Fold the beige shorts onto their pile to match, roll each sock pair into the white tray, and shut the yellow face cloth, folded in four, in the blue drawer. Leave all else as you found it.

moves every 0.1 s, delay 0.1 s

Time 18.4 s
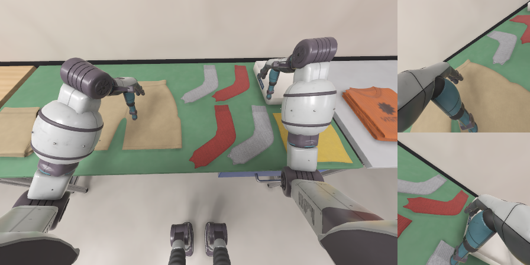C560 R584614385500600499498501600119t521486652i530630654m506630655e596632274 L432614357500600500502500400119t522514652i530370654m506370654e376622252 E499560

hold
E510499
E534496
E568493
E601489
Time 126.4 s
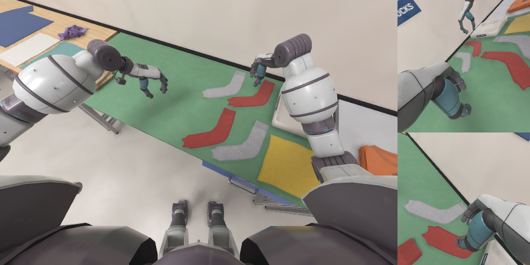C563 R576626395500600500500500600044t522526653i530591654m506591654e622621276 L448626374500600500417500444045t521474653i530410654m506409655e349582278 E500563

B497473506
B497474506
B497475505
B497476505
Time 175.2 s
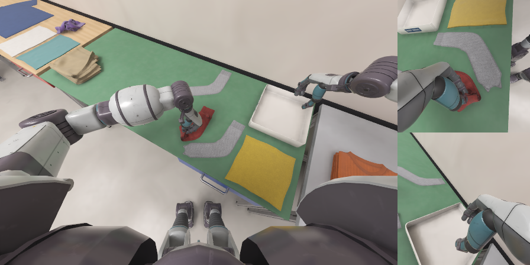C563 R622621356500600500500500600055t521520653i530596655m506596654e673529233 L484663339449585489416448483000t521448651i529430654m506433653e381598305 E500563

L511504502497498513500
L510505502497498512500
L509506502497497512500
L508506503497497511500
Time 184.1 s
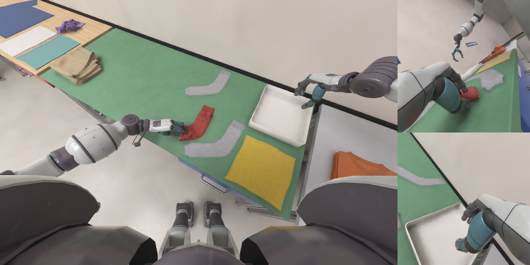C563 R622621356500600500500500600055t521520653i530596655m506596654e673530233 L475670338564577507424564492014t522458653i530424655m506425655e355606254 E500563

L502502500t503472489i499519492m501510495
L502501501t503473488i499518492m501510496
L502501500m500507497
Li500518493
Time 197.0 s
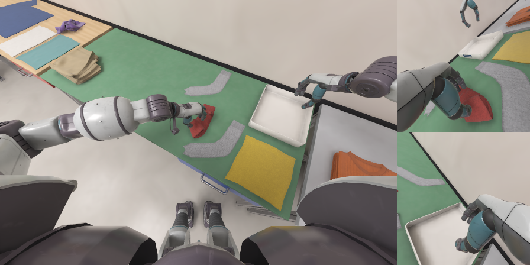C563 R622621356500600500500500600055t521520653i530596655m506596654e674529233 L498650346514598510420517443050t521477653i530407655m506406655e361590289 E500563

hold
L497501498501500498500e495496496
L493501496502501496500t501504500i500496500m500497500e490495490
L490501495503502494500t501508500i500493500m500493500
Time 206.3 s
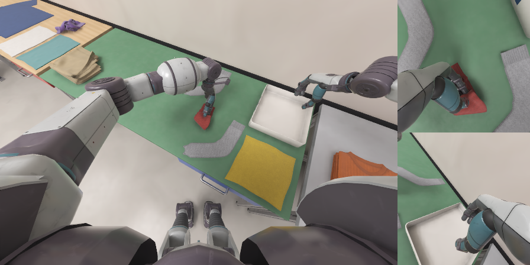C563 R622621356500600500500500600055t521520653i530596655m506596654e673529233 L512666368473562426479422442011t521458653i530427654m505426654e426589332 E500563

L499498499t500502500i500497500
L499498499t500504500i500496500m501495501
L500498498t500501500i500499500m500499500
L500498498t500503500i500497500m500497500
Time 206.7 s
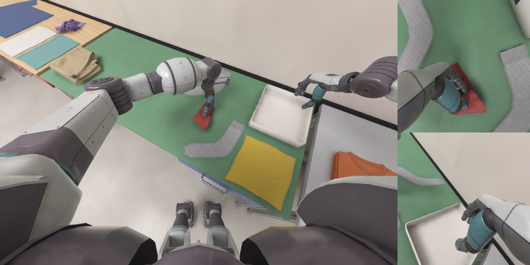C563 R622621356500600500500500600055t521520653i530596655m506596654e673529233 L511665367473562426479422442018t521461653i530423655m506422655e425589332 E500563

L500498499t500501500i500499500m500499500
L499498499t500505500i500495500m500496500
L500497500t500501500i500499500m500499500
L503493509t500504500i500496500m500497500
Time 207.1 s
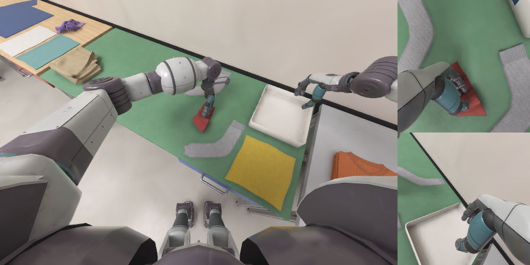C563 R622621356500600500500500600055t521520653i530596655m506596654e673529233 L511664367473562426479422442024t521464653i530420655m506420655e424589332 E500563

L507489518t500501500i500499500m500499500
L506486516503500499500t500504500i500496500m500496500
L503486507507500498500t500507500i500493500m500493500
L500485500511500497500t500510500i500490500m500491500
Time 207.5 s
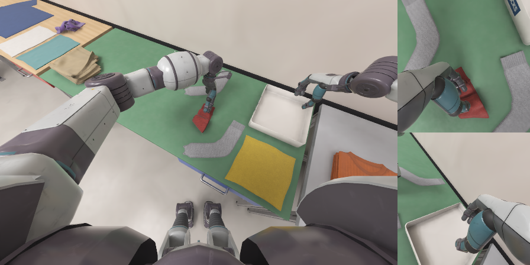C563 R622621356500600500500500600055t521520653i530596655m506596654e673529233 L513660372474564428478423440030t521467653i530417655m506416655e427586334 E500563

L499483498513500495500t501511500i500490500m500490500e474491498
L498483498514500495500t501510500i500490500m500490500
L498484499514500495500
L500487498514500494500t500504500
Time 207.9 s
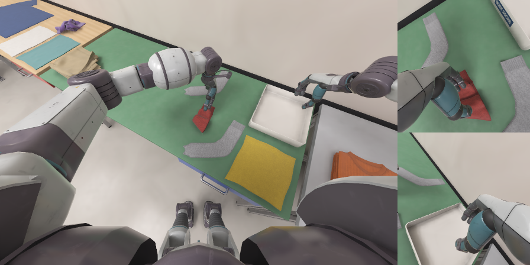C563 R622621356500600500500500600055t521520653i530596655m506596654e674529233 L513653373478578442474438426056t522480653i530404655m506404655e417583333 E500563

L500488498515500494500
L499491497515501493500
L498493496515503493500
L497496493514506492500
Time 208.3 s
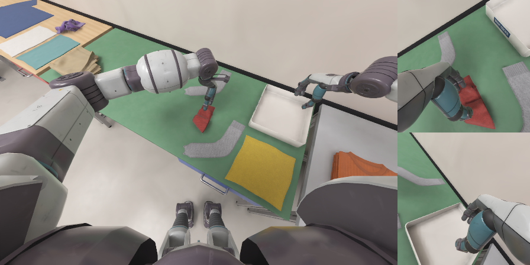C563 R622621356500600500500500600055t521520653i530596655m506596654e673529233 L513649373485591461468458415060t521482653i530402655m506402655e406582330 E500563

L497496492514508492500e472501486
L496497489513508492500
L496497488513508492500
L495499486512508492500
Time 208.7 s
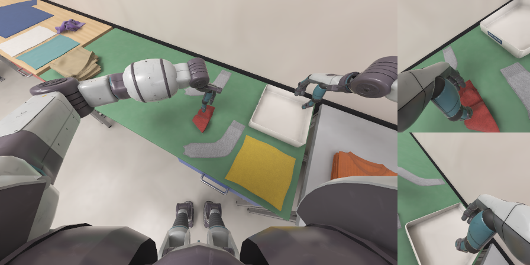C563 R622621356500600500500500600055t521520653i530596655m506596654e673529233 L512648370493598481455480413060t521482653i530402655m506402655e395583324 E500563

L494499485512508493500
L493499484511508493500
L494499484511507493500
L494500485510506494500
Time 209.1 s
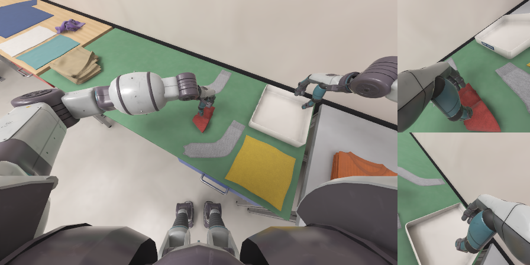C563 R622621356500600500500500600055t521520653i530596655m506596654e673529233 L510647364502600499444500417060t521482653i530402655m506402655e384586315 E500563

L494500485509506494500
L495500487508505495500
L495501489506504496500
L498501494504503498500
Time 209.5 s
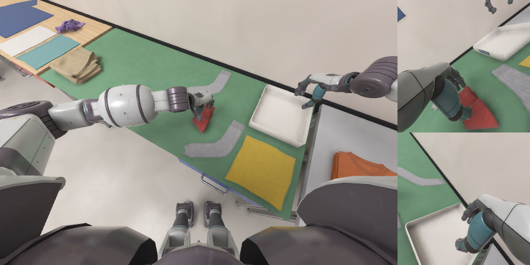C563 R622621356500600500500500600055t521520653i530596655m506596654e674529233 L509647359509599511438515423060t521482653i530402655m506402655e375589306 E500563

Le496498497
hold
L500500501
L499501499t500501500i500499500m500499500
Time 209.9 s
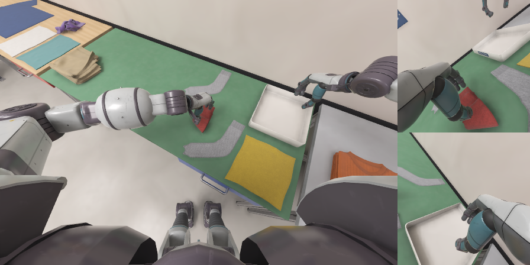C563 R622621356500600500500500600055t521520653i530596655m506596654e673529233 L508647359511598514437518425060t521482653i530402655m506402655e373589304 E500563

L496500496501500498500t500504500i500496500m500496500
L493500493503500496500t500507500i500493500m500493500
L491502490505500495500
L490503490506500495500
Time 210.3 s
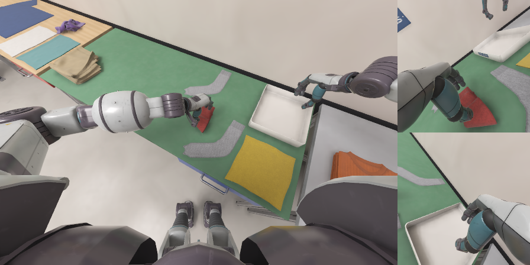C563 R622621356500600500500500600055t521520653i530596655m506596654e673530233 L506647357514598516437522425070t521487653i530396655m506396655e371590301 E500563

L491504490507501495500
L491506491507501494500
L492507491507501493500
L493508493507500493500
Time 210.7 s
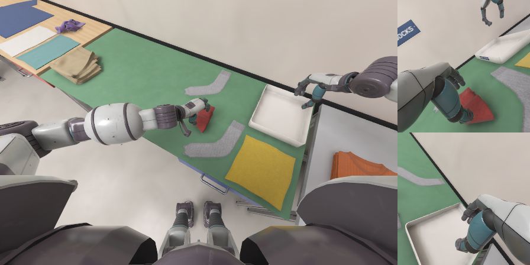C563 R622621356500600500500500600055t521520653i530596655m506596654e673529233 L503649353522594525439533428074t521489653i530395655m506395655e364594291 E500563

L494510494508500493500e492514472
L495512495509500493500
L497513496509501493500
L498514497508501493500
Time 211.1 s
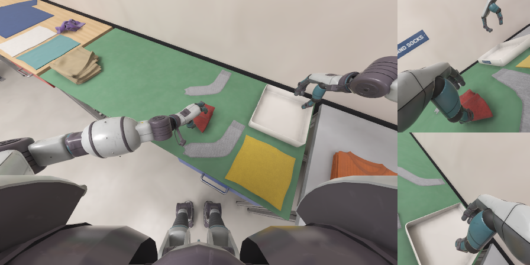C563 R622621356500600500500500600055t521520653i530596655m506596654e673530233 L501653351531588535442547433074t521489653i530395655m506395655e361599279 E500563

L498514499508500493500
L499515499507500494500
L500516500506500495500
L502516501504500496500
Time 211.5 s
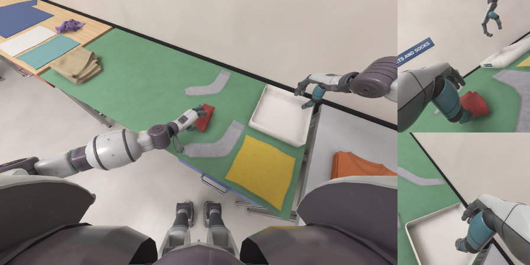C563 R622621356500600500500500600055t521520653i530596655m506596654e674530233 L501658351539581544446559439074t521489653i530395655m506395655e361609266 E500563

L504518504502500498500
L506517507t500497500i500502500m500502500
L505511506t500496500m500501500
L502506502t500490500i499505500m500503499e503503502
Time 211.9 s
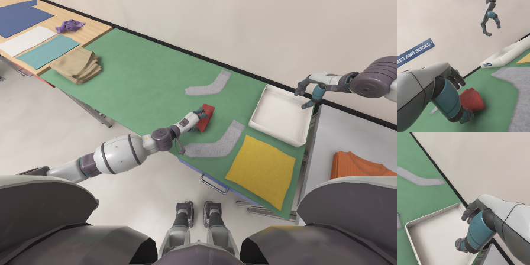C563 R622621356500600500500500600055t521520653i530596655m506596654e673530233 L502665353541579546447562441072t521488653i530396655m506396655e366616260 E500563

L500502500t500497500i500502500m500503500
L500502500t500497500i500505500m500505500
L500502501t500499500i500505500m500505500
Lt500497500i500505500m500505500
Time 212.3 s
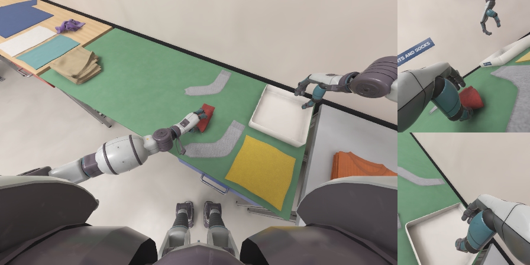C563 R622621356500600500500500600055t521520653i530596655m506596654e674529233 L503666353541579546448562441062t521482653i530400655m506400655e367617261 E500563

L500502500t500497500i500505500m500505500
L500502500t500496500i500505500m500505500
L500503500t500496500i500505500m500505500
Lt500496500i500505500m500505500
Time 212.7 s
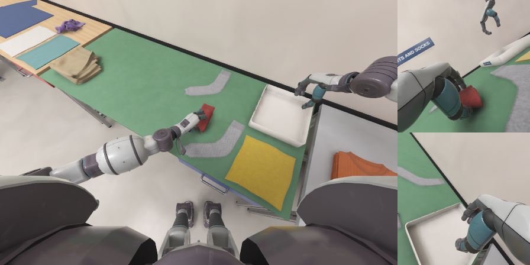C563 R622621356500600500500500600055t521520653i530596655m506596654e673529233 L503666353541579546448562441051t522478653i530407655m506406654e367617260 E500563

L501502500t500496500i500505500m500505500
L501502500t500496500i500505500m500505500
L501502500t500496500i500504500m500505500
L500502501t500496500i500504500m500505500
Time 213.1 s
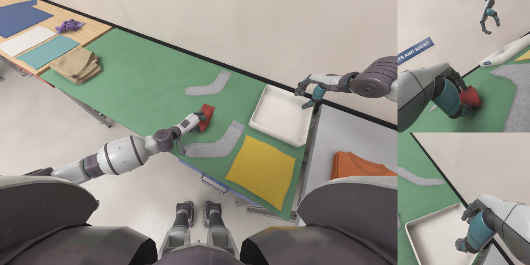C563 R622621356500600500500500600055t521520653i530596655m506596654e673529233 L503667353541579546448561441040t522473653i530413655m506413655e367618260 E500563

Lt500496500i500504500m500504500
L500502500t500496500i500505500m500505500
Lt499496500i500505500m500505500
L500501500t499495500i500505500m500505500
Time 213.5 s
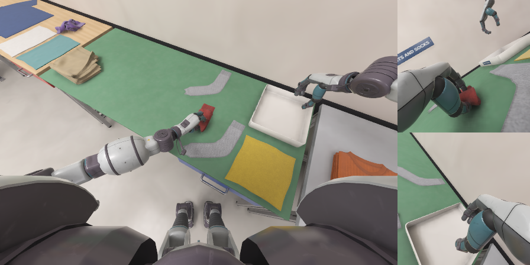C563 R622621356500600500500500600055t521520653i530596655m506596654e673529233 L503668353541579546448561441029t522468653i530419655m506418655e368618260 E500563

L500501501t500496500i500504500m500504500
L501502501t500495500
Lt500495499i500504499m500502499
Lt501483495i500511496m500507497
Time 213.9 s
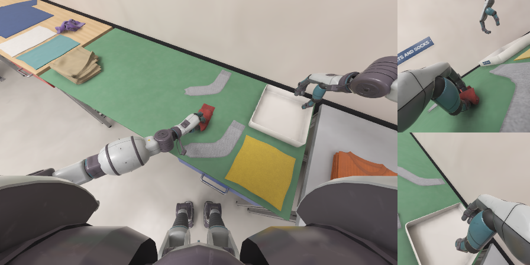C563 R622621356500600500500500600055t521520653i530596655m506596654e673529233 L503669353541579546448562441020t522463653i530423655m506422655e368619259 E500563

Lt502474491i500517494m500510496
Lt502482494i500512496m500507498
Lt501488496i499508498
Lt501490497i499507498m501504499
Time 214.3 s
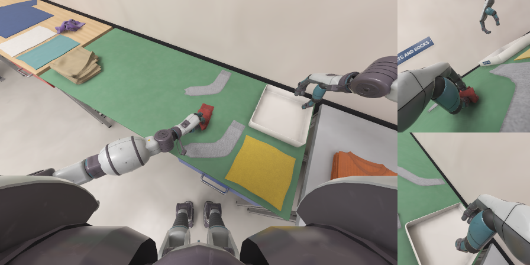C563 R622621356500600500500500600055t521520653i530596655m506596654e673529233 L503669353541579546448562441008t522456652i530429653m506427653e368619259 E500563

Lt500493498i500505499m501503499
Lt500496499i500503499m500502500
L500499501t500495499i500504499
L501497501498500502500t500488497i499508498m500505499
L501495502495499505500t501484495i500510497m500506498
L501494503492499507500
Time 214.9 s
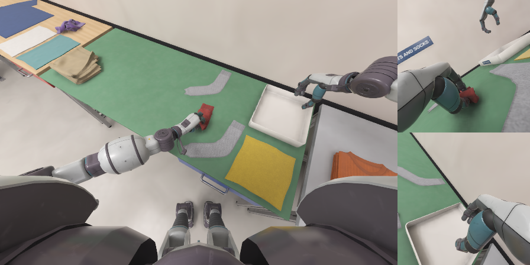C563 R622621356500600500500500600055t521520653i530596655m506596654e673529233 L503668353540580545447560440008t522456652i529429654m506427654e368618261 E500563

L501494503491499507500t501487496
L502493503490499508500t500490497i499507498
L503492503489498509500t500492498i499505499m501504499
L503491505489498510500t500493498m501503499e505472544
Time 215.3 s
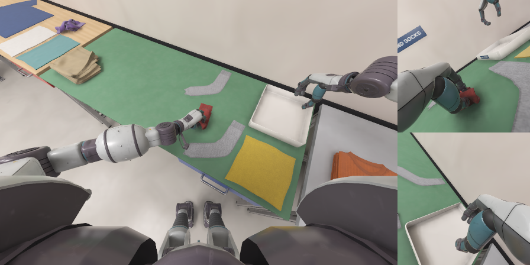C563 R622621356500600500500500600055t521520653i530596655m506596654e673529233 L504666354530589535443546432008t522457653i530430654m505428654e366608276 E500563

L504491505488498510500t500494499i500504499
L504491507487498510500t500495499i500503499m500502500
L504491507486497510500t500496499i500502499
L504490509485496511500t499497499i500501500
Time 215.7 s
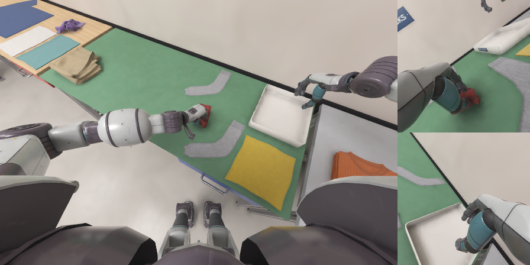C563 R622621356500600500500500600055t521520653i530596655m506596654e673529233 L504663356516597520440526424009t522458653i530430654m506428655e369598292 E500563

L505490510485495511500
L506490512485495511500t499497500
L507491512484495511500m500501500e528481537
L507492514484495511500e531481536
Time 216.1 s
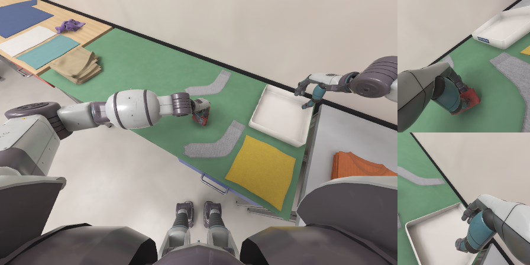C563 R622621356500600500500500600055t521520653i530596655m506596654e673529233 L506659359501600499444500417010t522460654i530429655m506429655e378591307 E500563

L507494515484494511500m500502499e532485532
L507497515485494510500e532489528
L507499515485494509500
L507500516485494508500
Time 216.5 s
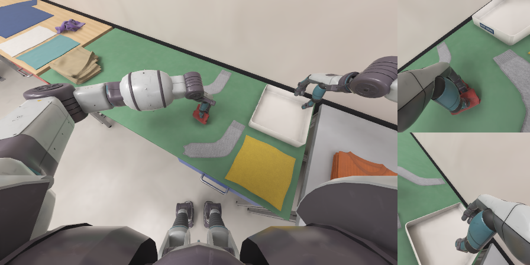C563 R622621356500600500500500600055t521520653i530596655m506596654e673529233 L508657364487596476453473416010t522459654i530429655m506429655e390585320 E500563

L507501516486494507500m500502500
L506501517487495507500
L506502516487495507500
L506502517487495506500i500502500
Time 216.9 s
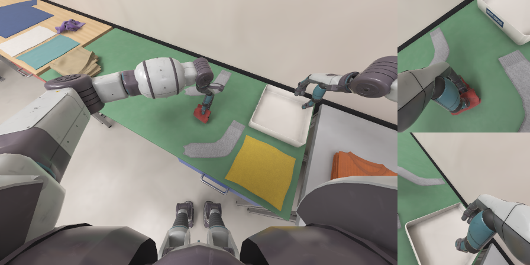C563 R622621356500600500500500600055t521520653i530596655m506596654e673529233 L510658370481588456463452420010t522459654i530429655m506429655e403583328 E500563

L506503517487494506500
L505503516489495505500
L505505515491496504500t500496499
L504507515492496503500i500502499m500502499
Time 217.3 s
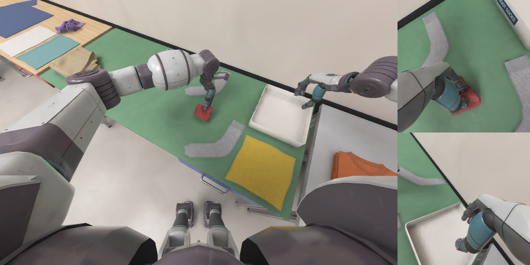C563 R622621356500600500500500600055t521520653i530596655m506596654e673529233 L512658375478576439474436428010t521459654i530430655m506430655e416583333 E500563

L505509515493496503500
L504509515494496502500e525499506
L505509515494497502500
L504509514495497502500
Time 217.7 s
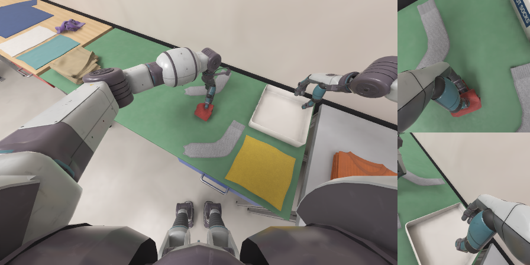C563 R622621356500600500500500600055t521520653i530596655m506596654e673529233 L514662381480568430480427434009t521459654i530430655m506430655e427583336 E500563

L503509510496497502500
L501505506
hold
hold
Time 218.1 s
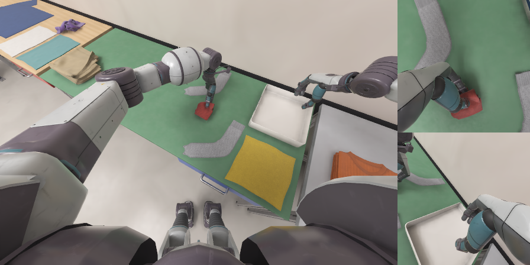C563 R622621356500600500500500600055t521520653i530596655m506596654e673529233 L515664385481564426484423438009t521459654i530430655m506430655e436583337 E500563

hold
L500501500
hold
hold
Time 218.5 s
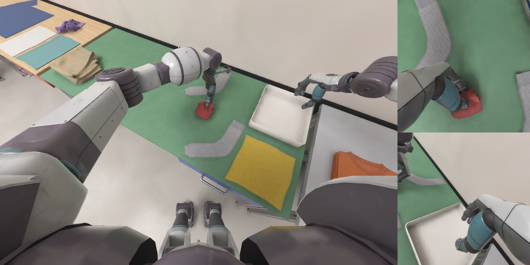C563 R622621356500600500500500600055t521520653i530596655m506596654e673529233 L515664385480565426483424437009t521459654i530430655m506430655e436583337 E500563

hold
L498501501
L497502502
L496503503499499500500
